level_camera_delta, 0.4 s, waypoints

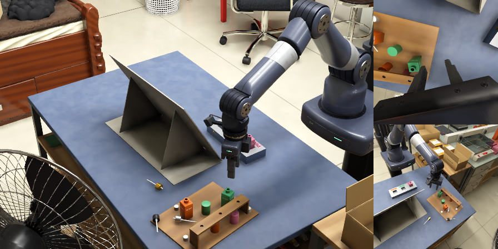R 127 1050 1279, 2 100 1, 32 -1 95, 42. Base. Camera 1150, 0 57 82, 100 1 0

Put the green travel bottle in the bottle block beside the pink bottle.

R481500443499531501500 B500500500
